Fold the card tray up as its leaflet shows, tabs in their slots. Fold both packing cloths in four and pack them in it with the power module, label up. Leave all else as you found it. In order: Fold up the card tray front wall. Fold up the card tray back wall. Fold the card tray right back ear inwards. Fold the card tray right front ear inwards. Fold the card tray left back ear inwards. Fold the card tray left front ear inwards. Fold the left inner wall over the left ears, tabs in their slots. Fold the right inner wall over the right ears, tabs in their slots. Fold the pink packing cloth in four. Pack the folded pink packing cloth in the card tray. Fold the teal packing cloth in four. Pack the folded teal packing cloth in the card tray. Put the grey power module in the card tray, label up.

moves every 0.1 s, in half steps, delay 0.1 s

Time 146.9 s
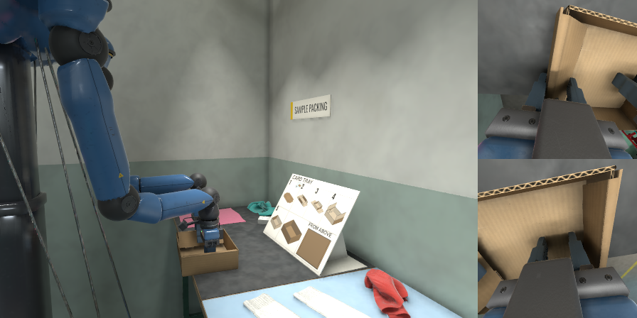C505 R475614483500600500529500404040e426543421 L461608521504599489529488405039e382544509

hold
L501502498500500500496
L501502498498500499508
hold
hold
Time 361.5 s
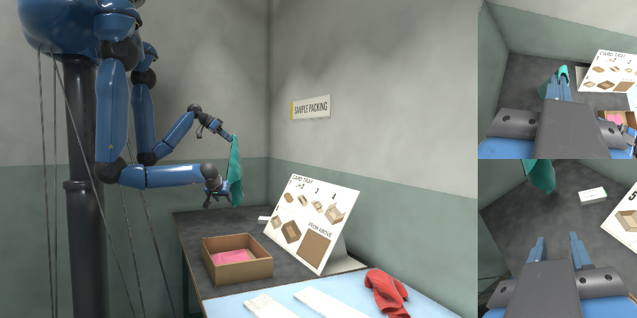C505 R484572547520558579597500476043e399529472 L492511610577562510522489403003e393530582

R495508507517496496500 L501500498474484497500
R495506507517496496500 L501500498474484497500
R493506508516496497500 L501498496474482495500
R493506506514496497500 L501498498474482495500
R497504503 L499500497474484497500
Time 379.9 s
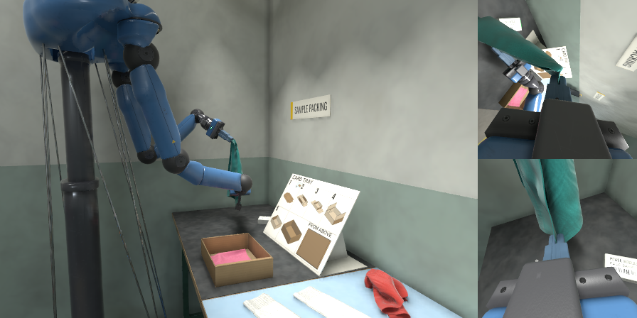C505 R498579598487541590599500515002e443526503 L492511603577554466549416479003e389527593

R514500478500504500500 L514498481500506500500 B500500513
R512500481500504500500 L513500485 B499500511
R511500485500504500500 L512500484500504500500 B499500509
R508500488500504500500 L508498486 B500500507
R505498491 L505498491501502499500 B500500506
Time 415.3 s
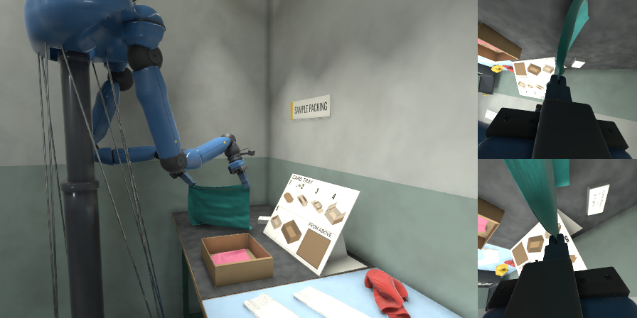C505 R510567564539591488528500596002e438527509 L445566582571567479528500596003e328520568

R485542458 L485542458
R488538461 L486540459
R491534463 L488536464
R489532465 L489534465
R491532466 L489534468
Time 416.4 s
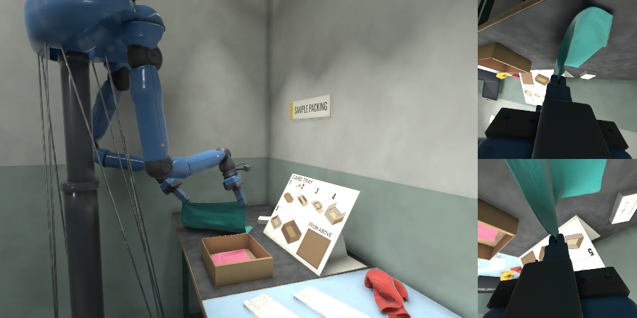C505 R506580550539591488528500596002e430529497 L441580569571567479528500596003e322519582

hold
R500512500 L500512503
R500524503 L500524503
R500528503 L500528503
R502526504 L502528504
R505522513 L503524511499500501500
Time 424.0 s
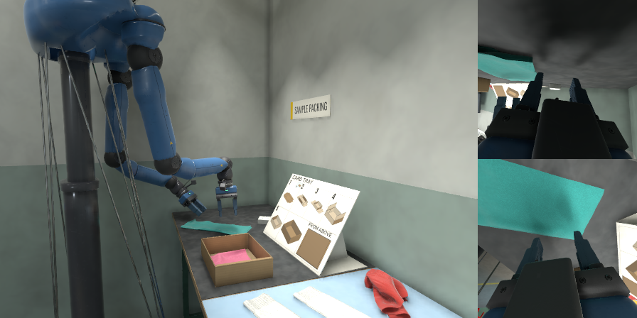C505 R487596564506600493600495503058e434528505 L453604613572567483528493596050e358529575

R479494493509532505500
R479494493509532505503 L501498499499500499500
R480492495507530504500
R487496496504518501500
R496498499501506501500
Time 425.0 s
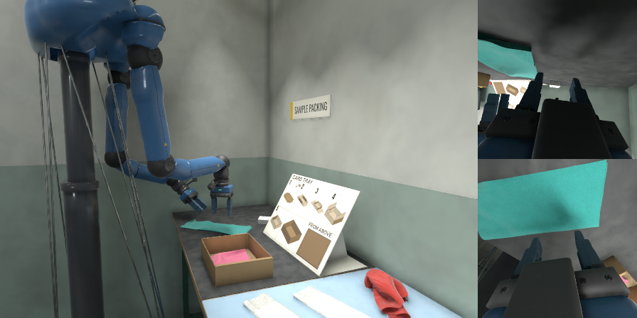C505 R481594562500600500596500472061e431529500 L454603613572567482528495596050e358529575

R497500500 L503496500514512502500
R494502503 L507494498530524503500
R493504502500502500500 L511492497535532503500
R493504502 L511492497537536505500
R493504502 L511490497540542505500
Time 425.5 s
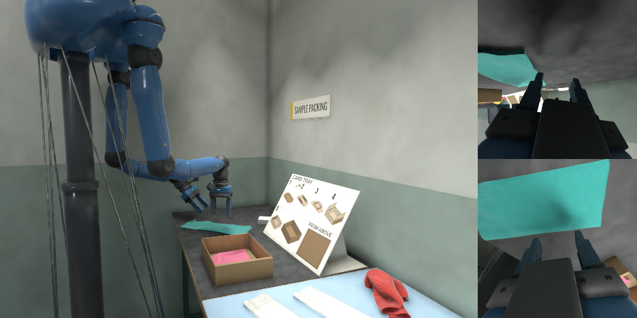C505 R480594562500600500596500472061e431529500 L456601613568572484546476585050e358529575

R493504502 L513490495544546506503
R493504502 L515490495545550507500
R493502502500502500500 L515490495545556507500
R493502502 L515490495544560509500
R494504503 L515490495544564509500
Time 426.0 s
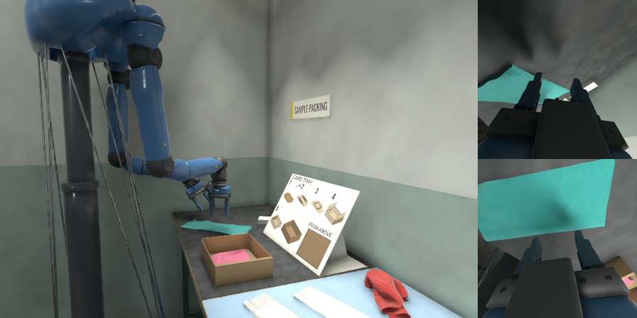C505 R478595563500600500596500471061e430529500 L460598612554583487582452531053e362530579

R494504503 L515490495544568509500
R493502502 L518492495544572512500
R493504502500502500500 L517494494541576515500
R493504502 L517494494539578515503
R493502502 L520494494534582513500
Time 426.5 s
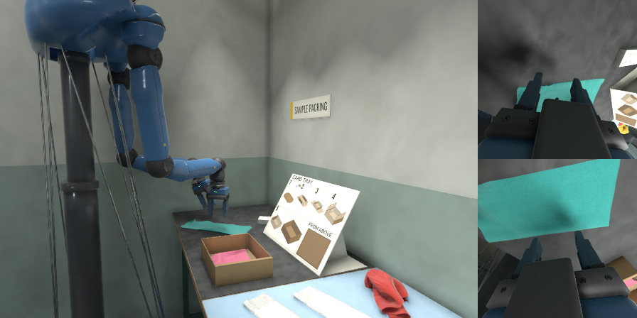C505 R476597564500600500595500470061e430529499 L465596610536593492580465452053e371529584

R493502502 L518496492533584515500
R494504503 L517500488530586515500
R494504503 L515500484526588516500
R494502503500502500500 L514502480522588518500
R493502502 L514504477519588518500
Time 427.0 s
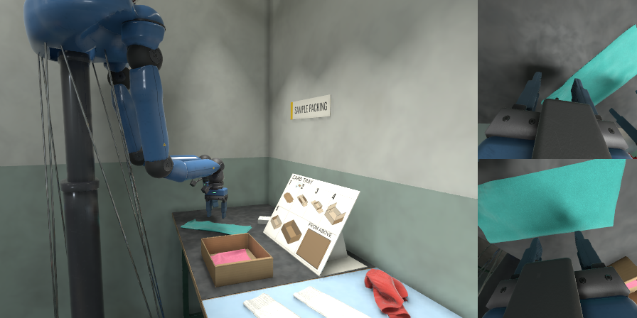C505 R474597564500600500595500470061e429529499 L469596607518598495526491404056e381528586

R493504502 L513506474515588519500
R493504502 L511506474512586520500
R493502502 L511506474507586513503
R493502502500502500500 L511508474504584507500
R493504502 L511510474502582504500
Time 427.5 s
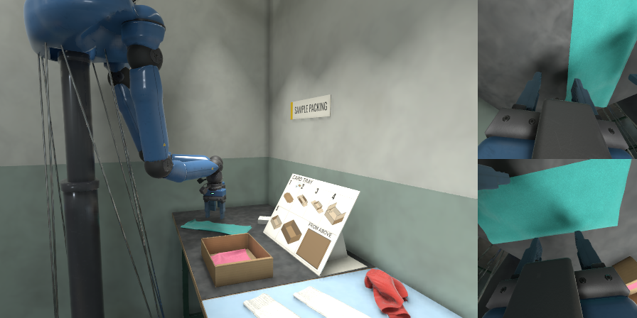C505 R473598565500600500595500469061e429529499 L473598600501600500446500416056e394525587

R493504502 L511512474500578500500
R492502503 L511510474499574499500
R492502503 L509510476500572500500
R494504503500502500500 L508512477500570500500
R496506502 L508512477500566500500
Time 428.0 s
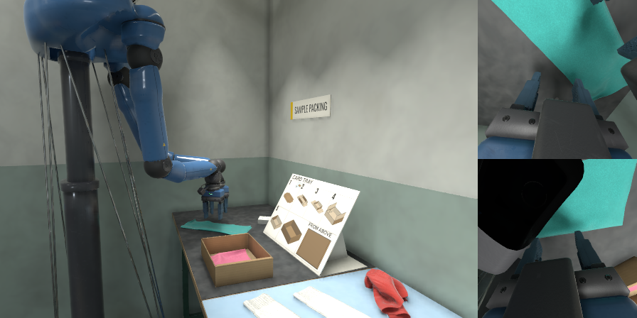C505 R471599565500600499595500468061e429529499 L475601593500600500403500474059e398524585

R497510500 L507508479500558500500
R497516500 L505508480500554500500
R500518500 L505508483499548499500
R500518500 L505508486499542499500
R500520500 L503512491500524500500
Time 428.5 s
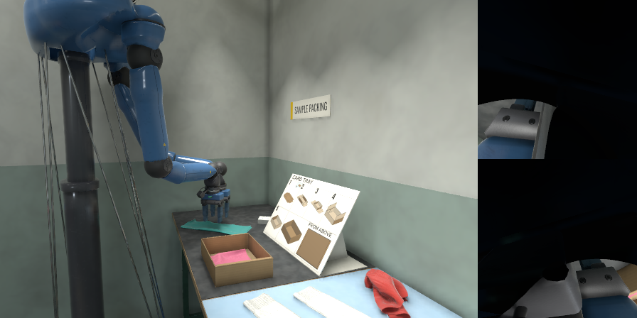C505 R470604566500600500595500467061e429529499 L477604588500600500405500530059e401523583

R500520500 L500518494
R501520501500500500500 L498518496
R500520503 L500518497
R500520503 L500518497
R500518503 L500518497
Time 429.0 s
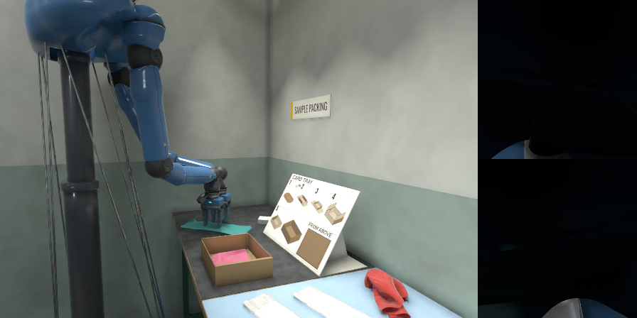C505 R470610565500600500595500467061e429529500 L477610587500600500406500533059e403522583

R501510501 L500510497
hold
R500498503499500501497
R500498503499500501509
hold
hold
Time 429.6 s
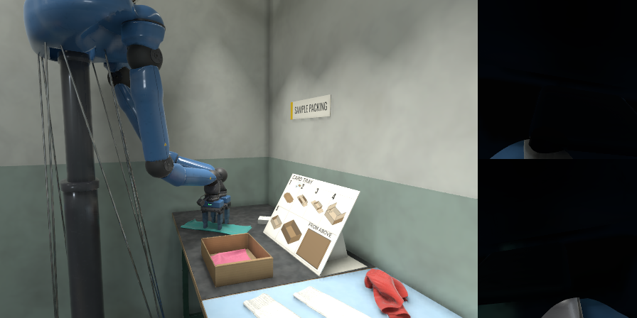C505 R470611565500600501595500467058e429529500 L477611587500600499406500533059e404521583

hold
hold
hold
hold
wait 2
R501508501 L499508499
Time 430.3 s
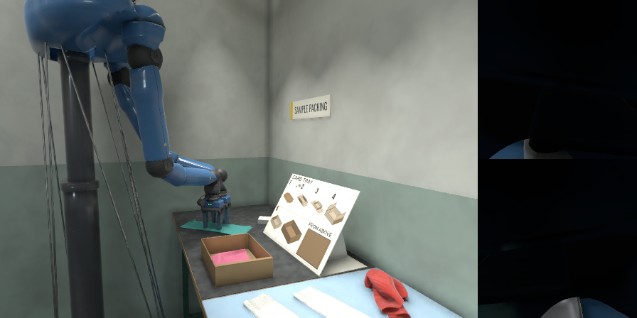C505 R470611565500600501595500467060e429529500 L477611587500600499406500533059e404521583

R501518501 L499518499
R501514501 L499514499
R500508503 L500508497
R500504503 L499504499
R500504503 L499502499
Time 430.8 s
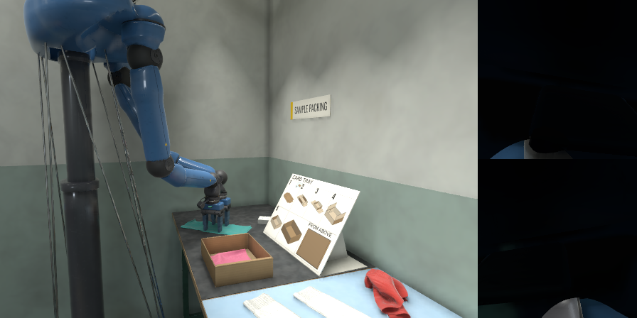C505 R470614565500600501595500467060e430529501 L477614587500600500406500533059e406520583

R501504501497500500492 L499504499501500499497
R501502501
hold
hold
hold
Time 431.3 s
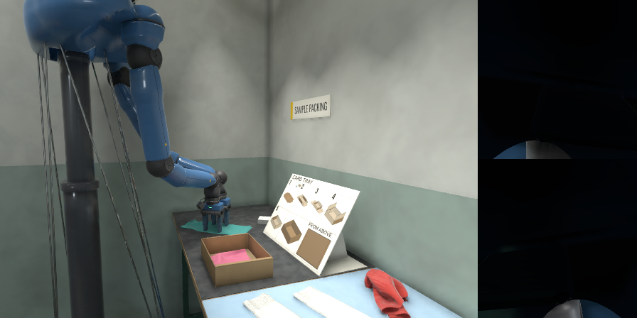C505 R470615565500600501595500467052e430529501 L477614587500600500406500534056e406520583

hold
R501502501497500500493 L499504499500498500496
hold
hold
R500502503499500501500
R500502503499500501496 L499504499501498501495
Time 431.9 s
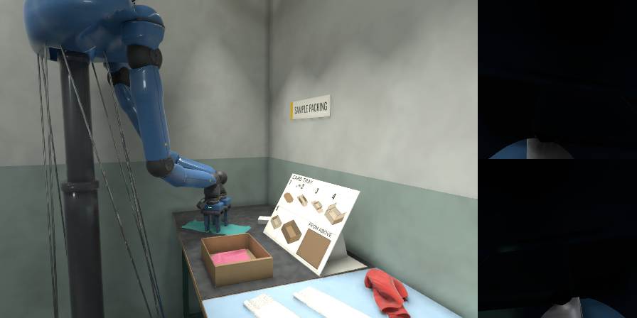C505 R470615565500600501594500467045e430529501 L477614587500600500406500533052e406520583

hold
hold
hold
R501502501497500500495 L499504499500498500495
hold
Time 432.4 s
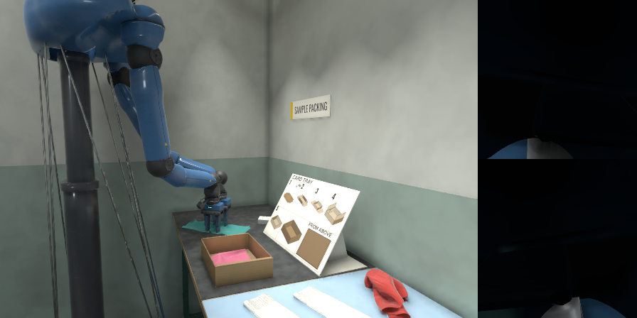C505 R470615565500600501594500467036e430529501 L477614587500600500406500533042e406520583

hold
hold
R500502503499498501495 L499504499503498500495
hold
R500502503497500500500 L497504497500498500500
hold
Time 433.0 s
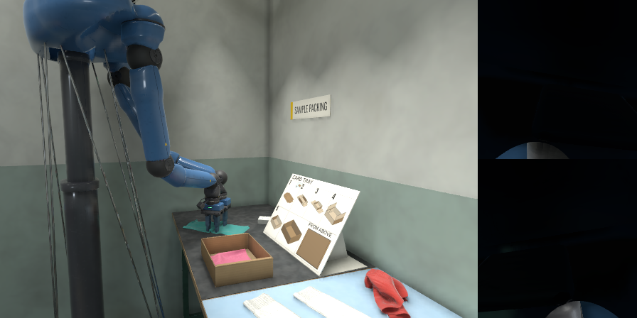C505 R470615565500600501594500467031e430529501 L478614587500600500406500533037e406520584

hold
R501502501499500501495 L497504497501498501495
hold
hold
R501502501497500500495 L499504499501500499495
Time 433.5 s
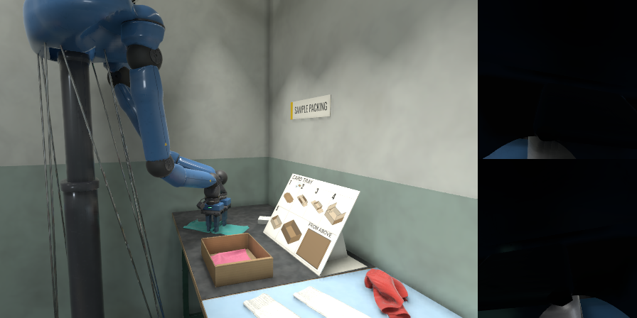C505 R470615565500600501594500467027e430529501 L477614587500600500406500533032e406520583

hold
hold
R500502503499500501495 L496504499501498501495
hold
hold
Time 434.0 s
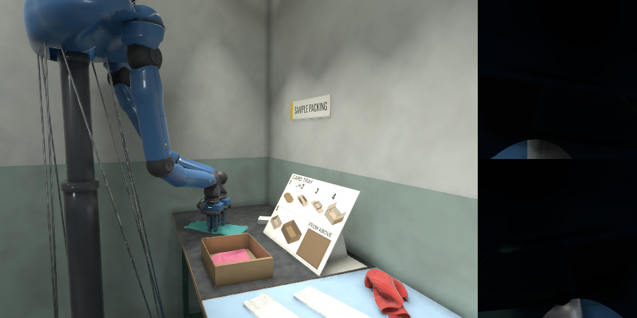C505 R470615565500600501594500467017e430529501 L477614587500600500406500534023e406520583

R501502501497500500495 L499504499500498500495
hold
hold
R501502501497498500497 L497504500503498500495
R501502501497498500496
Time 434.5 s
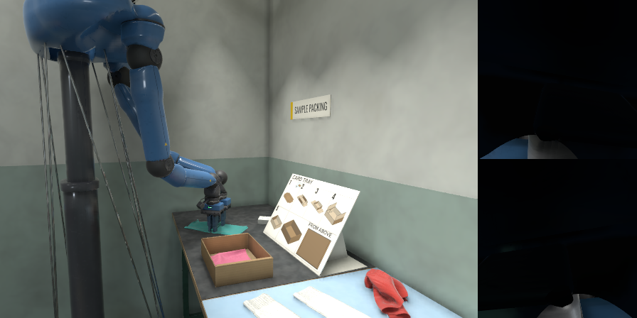C505 R470615565500600501594500467012e430529501 L478614587500600499406500533018e406520584

R500502503499500501500
hold
hold
R501502501497500500497 L499504499500498500496
hold
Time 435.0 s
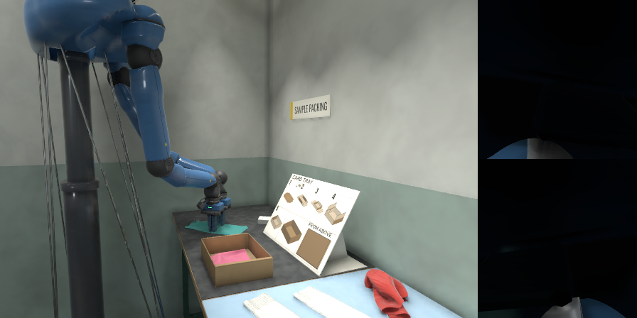C505 R470615565500600501594500467007e430529501 L478614587500600500406500533014e406520583

R501502501497500500504
R501502501499500501497 L499504499503500500495
hold
R501502501497500500497
hold
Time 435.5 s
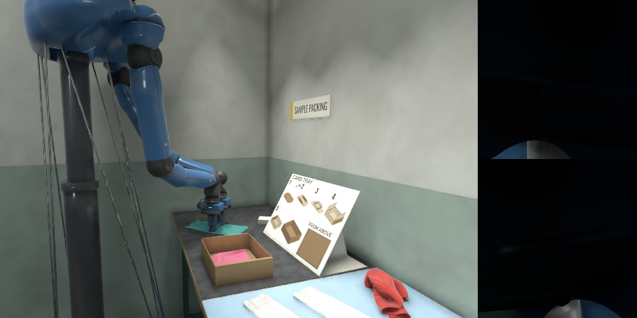C505 R470615565500600501594500467006e430529501 L478614587500600500406500534010e406520583

hold
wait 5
R501500501 L496502499
R501498501
R501496501 L499500499
R500490503 L499492499
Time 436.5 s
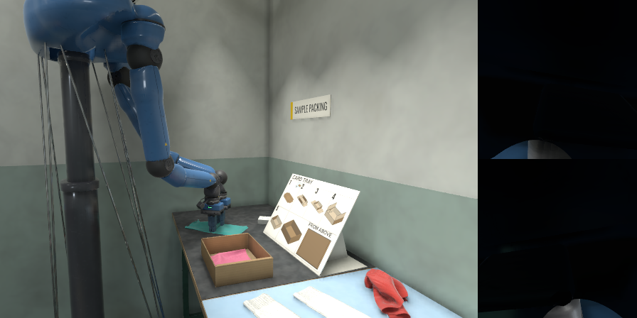C505 R470614565500600501594500467003e430529501 L478614587500600500406500534010e406520583

R500482503 L496484499
R499478501 L496480499
R501476501 L497480497
R501476501 L499480499
R500476503 L499478499
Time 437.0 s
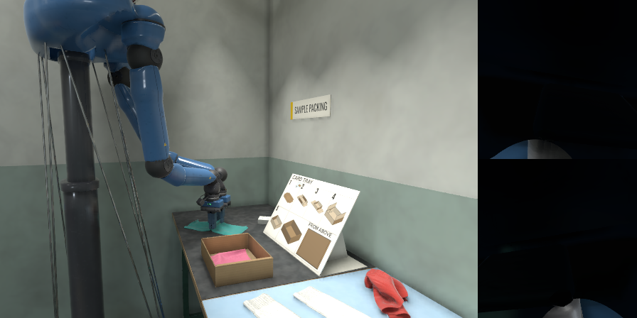C505 R470610565500600500594500467003e429529500 L477610587500600499406500534010e403522583

R500470503 L497472500
R501462501 L499466499
R501458501 L499462499
R500458503 L497460500
R500458503 L497460500
